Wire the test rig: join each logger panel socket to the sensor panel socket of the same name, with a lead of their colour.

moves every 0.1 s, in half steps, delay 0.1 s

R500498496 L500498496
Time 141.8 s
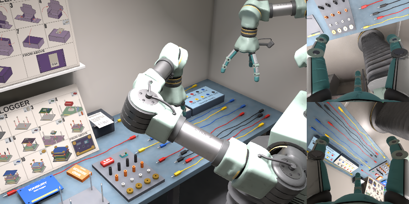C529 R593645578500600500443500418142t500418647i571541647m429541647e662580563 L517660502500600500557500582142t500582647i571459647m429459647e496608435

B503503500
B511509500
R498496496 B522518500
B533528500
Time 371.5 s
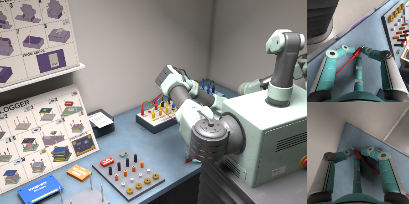C529 R641724621555574537438567459021t500481647i517506645m484505645e666642586 L540724536449575458442434452020t500518647i517494645m483494645e517638539

Rt500505500i497502501m504502501 Lt500495500i497498501m504498501
Rt500505500i496502501m504502501 Lt500495500i496497502m504497502
Rt500505500m504502501 Lt500497500i496497502m504497502
Rt500501500i500505501m500504501 Lt500500499i496498501m500495501
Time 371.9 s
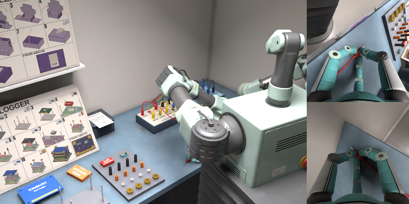C529 R640725621555574537438567458011t500486647i514503645m488503645e665642586 L540725536449575458442434452011t500513647i513497646m487497646e518639540

Rt500505497i494502498m506501498 Lt500495498i496498499m504498499
Rt500509495i489498495m512497494 Lt500491496i493500496m508500496
Rt500513493i484495492m516495491 Lt500491496i492500496m510501496
R500500496t500511494 L497500498t500491496i491501496m511502496
R499488494 L498488499i491502496
R497468493 L500468500t500491496i490503495m511503495
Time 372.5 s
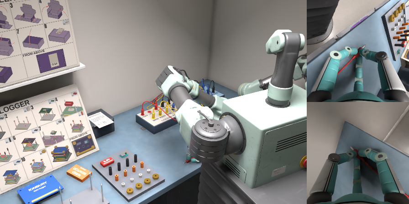C529 R640725621555574537438567459007t500489645i512503645m490503645e665642586 L540725536448575458442433453008t500512646i511497645m488497645e518639540

R495434492t500507496m515495491 L503434502t500492496i488504493m512505493e496450495
R493408493t500504498i484495491 L506410501i486505492m514506492e500432493
R494422491 L506424499i485506491m515506491
R495456492m516494490 L502458497t500494497i484506490m516506490
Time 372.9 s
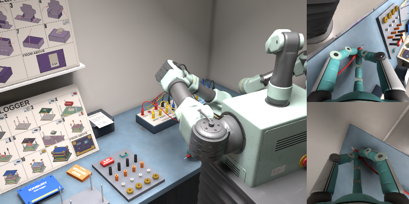C529 R640716621555575537438566458005t500493643i512503645m490503645e667636586 L541716537449575458442434452005t500507645i511497645m488497645e517632539

Li483506490m517507490
Ri484496491m516495490
Rt500503499 Lm517506490
Ri483496491
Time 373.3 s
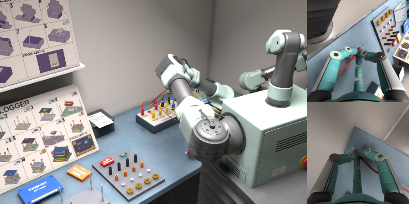C529 R639711620555575537438566458005t500493643i512503645m490503645e667633585 L541711537449575458442434452004t500507644i511497645m489497645e517627538

Rm517495490
hold
hold
Rm517496490
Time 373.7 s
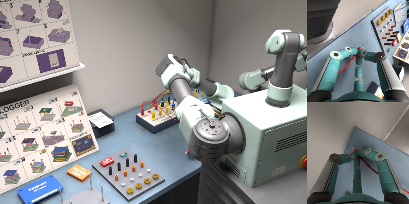C529 R639711620555575537438566458005t500493644i512503645m490503645e667633585 L541711537449575458442434452004t500507644i511497645m489497645e517627538

Lt500495498i482505490m518506490
Rt500502499
R496488500501504506500i482496490m518496490 L497490501504498498500
R486470503504514517500 L493472512514494492500
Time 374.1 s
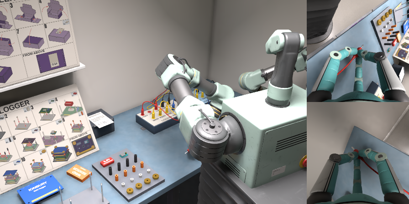C529 R639711620555575537438566458005t500493644i512503645m490503645e667633585 L541711537449575458442434452004t500507645i511497645m489497645e517627538

R468452510505524529500i482497490 L484452530526488485500t500496498m519505489
R445438520505534541500 L471438550533484481500
R419432532506538546500m518497490 L456432571538482477500
R394428545508542552500 L442430593542482474500
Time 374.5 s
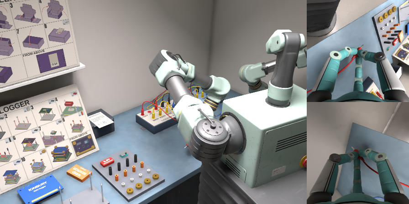C529 R635705622548581532425557468005t500493644i512504645m490503645e668630584 L539705542456583465441444442004t500507645i511497645m489496645e510621535

R375428554510544556500t500501500 L428430613545482474500i482505489e403492447
R357430564510546560500i483497491 L418432628546480472500
R346436569511546561500 L411438635548478471500t500497498i481505489
R341442573510548563500 L406444639550478470500m519505489
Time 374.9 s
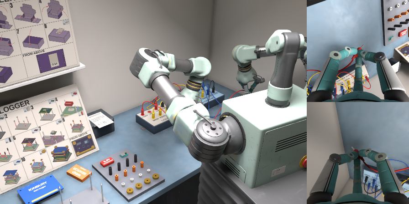C529 R610692633524594526403525497005t500493644i512504645m490503645e657624587 L526692564476596487443475422004t500507645i511497645m489496645e490618523

R343452570510550563500i482497490 L406452637551478471500
R350462567511550566500 L409462632551478471500t500497499i482504490
R360474562512550564500 L417474623553478472500
R376488555510548563500i482498490 L425488609551478471500i481504489
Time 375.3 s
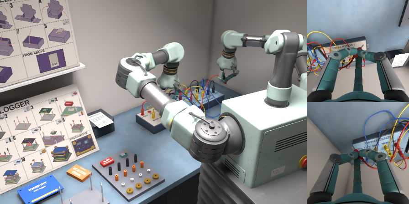C529 R585685644499596528403492524005t500493644i512504645m490503645e645625589 L513685587492599510451505413004t500507645i511497645m489496645e482624519

R393500547511546561500 L436502592550478472500
R413514538512544557500 L447514573547480473500
R433524529511542554500m519497489e490538505 L461524558546482475500
R450534520509538550500 L474534542543482477500m519504488
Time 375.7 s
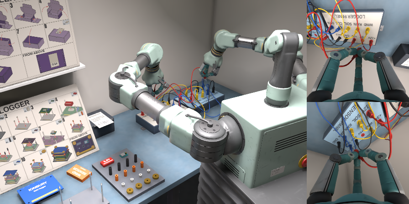C529 R564684654474589537423458548005t500493644i512504645m490503645e637630590 L500684605505592539467538414004t500507645i511496645m489496645e475635515

R467542512509532543500 L482542529536484480500
R478550505506524532500i481497490m519497489 L492548516527488484500
R488550500505516522500 L496550510518494490500m519504489
R496550500 L500548504i481503489
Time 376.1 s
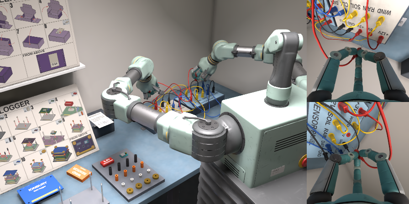C529 R556692658460578549450437560005t500493644i512504645m490504645e639638591 L496692613512579560482561423004t500507645i511496645m489496645e470649509

R499540497 L502540501
R501526498 L501526498
R500512496500500500500t500507496i485494492m515493491 Lt500491495i485506492m515506492
L500502496
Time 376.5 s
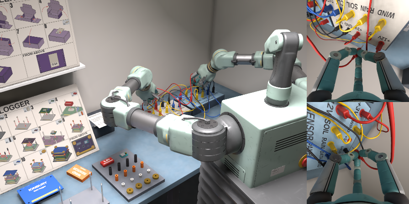C529 R555699658458576550454435560005t500493644i512504645m490504645e639642591 L496698613513578562483563424004t500507645i511496645m489496645e470653508

hold
hold
Lm516507491
Li484507491
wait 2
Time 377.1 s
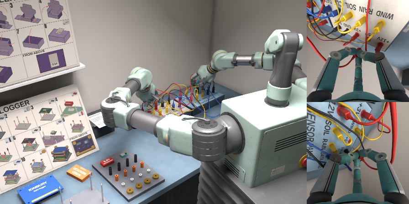C529 R555700658459576550454435560004t500494643i512504645m490503645e639642591 L496699613512578562483563424003t500505644i511496645m489496645e470653508

R502496497 L504496498
L504494498
hold
hold
hold
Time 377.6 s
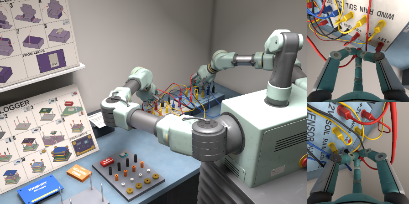C529 R556700658459576550454435560004t500494643i512504645m490503645e639642591 L496699613512578562483563424003t500505644i511496645m489496645e470653508

R499500497 L509504501497500498500
R496504500499500497500 L515514502495500497500
R494510501 L515524502
R493514503 L507530500
R493516503 L499528497
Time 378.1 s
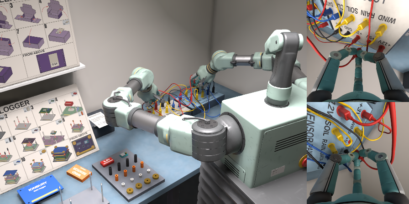C529 R555700659459577550453436560004t500494643i512504645m490503645e638643591 L498701614514579560484562423003t500505644i511496645m489496645e471654510

R493514500 L495522492
R494512501 L480512478
R496510500 L469504467
R498510499 L470500469
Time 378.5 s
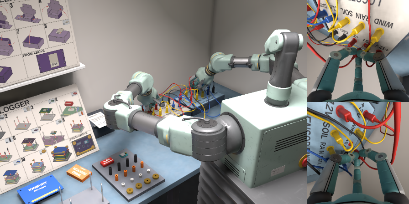C529 R554704660460577550453436560004t500494643i512504645m490503645e635645591 L497706613514579560484561423003t500505644i511496645m489496645e470657507

R499508497 L484498483
L504498505
R501504498 L516496519
L519496519
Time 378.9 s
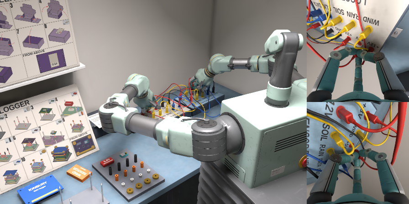C529 R554705660460577550453436560004t500494643i512504645m490503645e635646591 L494706610514579560484562423003t500505644i511496645m489496645e469657506

hold
R500498496 L506496501
hold
R500498496 L503496499500500500500
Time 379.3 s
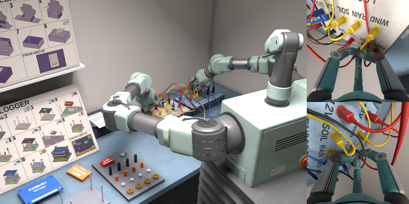C529 R554706660460577550453436560004t500494643i512504645m490503645e635646591 L496706613513579560484561423003t500505644i511496645m489496645e471657508

hold
hold
hold
hold
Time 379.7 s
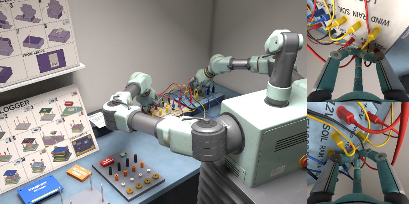C529 R554706660460577550453436560004t500494643i512504645m490503645e635646591 L496706613514579560484561423003t500505644i511496645m489496645e471657509

R500500496 L500498496
R500502496 L500502496
R500508496 L500508496
R500514496 L500516496
R499520497 L502520497
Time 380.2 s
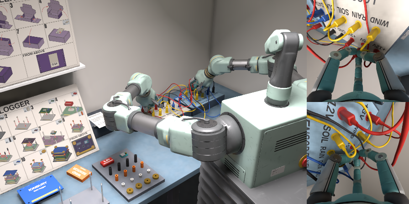C529 R553707660460577550453436560004t500494643i512504645m490503645e635647591 L496707613513579560484561423003t500505644i511496645m489496645e471657509

R499522497 L501522498
L501516498
R501510498
hold
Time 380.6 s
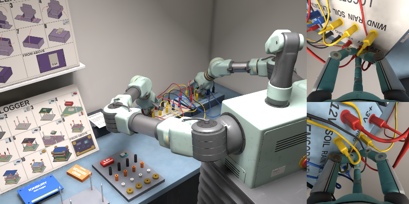C529 R553710660459576550453435560004t500495643i512504645m490504645e634649590 L496709613514579560484562423003t500504643i511496646m489495645e471659509

L501506498
hold
Rt500508495i481492489m519492488 Lt500491494i480509488m519509488
R500502496t500517489i471486478m529486477 L502500497t500482488i470515477m530515477
R499498494t500520486i467484473m533484472 L502496497t500479484i467517471m533517471
Rt500512492i475488482m525488481 Lt500487491i474513481m526513481
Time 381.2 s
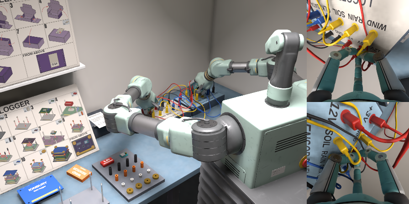C529 R553710660459576550453436560002t500496642i512504645m490503645e634649590 L496709613513579560484561423001t500503643i511496645m489496645e471659508

Rt500497500i490497495m509497495 Lt500503499i490503494m510503494
Rt500486504i503505501m496505501 Lt500514504i503495501m497496501
R500498496t500485505i504506502m494506502 L502496497t500516505i505493502m495494502
Rt500485505i505507502m494507502 Lt500516506i505492502m495494502
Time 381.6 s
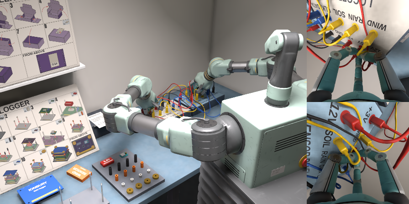C529 R553710660460577550453436560005t500493642i512504645m489504645e634649590 L496709613513579560484561423004t500506642i512497645m488496645e471659509

Rt500490503i504505502m495506501 Lt500512503m496495501
Rt500493502m498502500 Lt500509502i501499500m499499500
R500494496i503502501 L499496497
R499484497t500498501i503501501 L499486497t500503501
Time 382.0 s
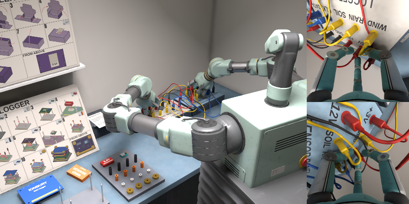C529 R553710659460577550453436561024t500478647i515511646m484510646e634649590 L496709613514579560484561423024t500522647i516490647m483490647e471659508

R499472497m500500501 L498474499m501501500
R499468497t500501500i502500501 L500470500503500499500t500499500
R501470498t500506499i498497500m503499500 L500472500t500495499i496503500m504502500
R501480498t500508499i496496500m505498500 Lt500492499m504503500
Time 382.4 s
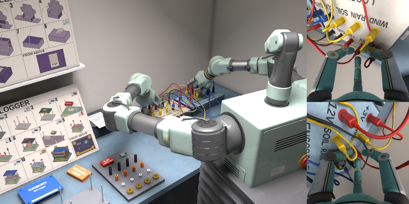C529 R553707660460577550453436561025t500477648i517511647m484509647e635647591 L496706613513579560484561423024t500523648i516490647m484491647e471657508

Rt500508499i495496500e488494500 L501490498t500493499i496503500m505503500
Rt500506500i495497500m504498500 Lt500494500i495503500m505503500
Rt500506500i495497500m505497500 Lt500494500i495503500m505503500
Rt500506500i495497500m505497500 Lt500494500i495503500m505503500
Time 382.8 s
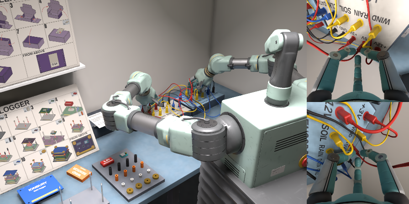C529 R553705660459577550453436560013t500486647i512507647m488507647e634645591 L496704613514578561484562423012t500516647i512493647m489494647e471656508

Rt500506500i495497500m505497500 Lt500494500i495503500m505503500
Rt500501499i499499499m505497499 Lt500494499i499500499m501501499
Rt500508496i490494494m509495495 Lt500494500
Rt500508496i489494494m510494494 Lt500494499
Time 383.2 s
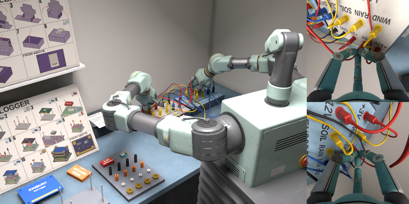C529 R553705660459577550453436560005t500491648i510505648m491505648e634645591 L496704613514578561484562423003t500509647i509495648m491495648e471656508

Rt500508497i488494494m510494494 Lt500495497i491505495m509505495
Rt500505498i490495495m509495495 Lt500496496i490506495m510506495
Lt500496497
R499500497 L503500499
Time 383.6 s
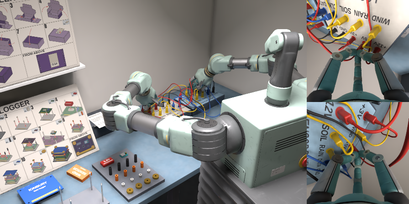C529 R553705660460577550453436560000t500494646i509504647m492504647e634645591 L496704613514578561484562423000t500505646i508495647m492496647e471656508

R499504497 L501504498
R500512496 L500514496
R503524495 L500524493
R504536493 L498536492
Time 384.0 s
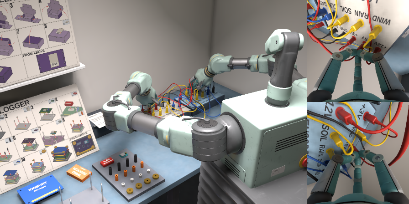C529 R553705660460577550453436560000t500494646i509505647m492504647e634645591 L496704613514578561484562424000t500505646i508495647m492496647e471657508

R505544492t500505498i489494494m510494494 L498544492
R505544492t500502499i491495496m508495496 L500548493i492505496
R505548492t500502499 L500552493
R503548495i492493495m509493495
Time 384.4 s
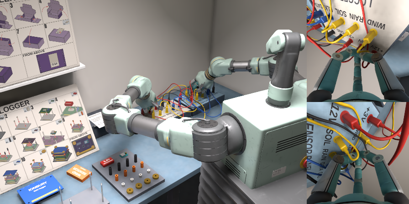C529 R554708659459575551454434559000t500497645i507506647m492507647e635648591 L496708612514577562484564425000t500503645i507494647m492494647e470659507

L500542500
hold
L501540503
hold
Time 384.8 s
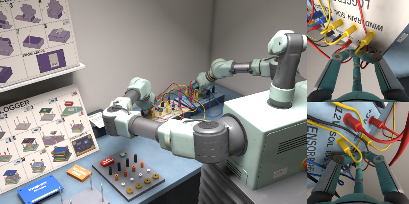C529 R554709658458574552455433559003t500498644i507510648m492510648e635649590 L496708611514576563484565426001t500502644i507492647m491491648e470661507

R499540502i491491495m510490495 L501538503
R498526503t500496501i496494496m505493496 L501526506t500504500i496506496m506507496
R496512507t500488502i504498498m497498498 L503512511t500512502i504501499m497502498
R492500509t500483502i509501499m492501498 L503500514t500517502i509498499m492499499
R492492509t500485502i510502500m490501500 L504490512t500516502i510497500m490498500
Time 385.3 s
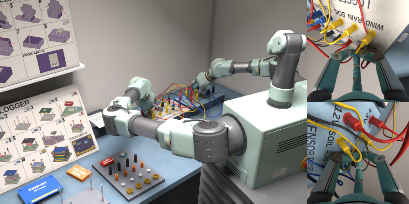C529 R554709658459575551454434559007t500491645i509509646m491509646e635649590 L496708612514577562484564424006t500508645i509492646m491492646e470660507

R495484504i510502501m490501501 L504482505t500513501i510497500m490497500
R503470495t500495501i508501501 L503470495t500510501i506498500m495499500
R514442490 L502448482t500507501i502500500m499500500
R524414489t500496500i509503501m493505501 L501420472t500510500i504497500m496497500
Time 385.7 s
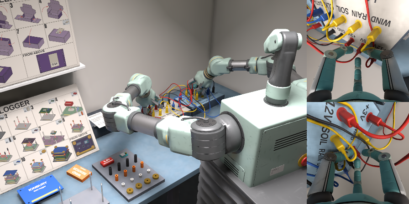C529 R553706660460577550453436561026t500479647i519510646m482508646e635646591 L496705613514579560484562423029t500525647i519489646m481490646e470657508

R543398487t500489500i516508500m485510500e542442500 L501400453t500515499i510493500m489493500e471440475
R565400482t500485500i516510500m486510500 L503398431t500512499i513492500m486492500
R592408477i509507500m490507500 L505408404t500507500
R610416472i502503500 L505418386
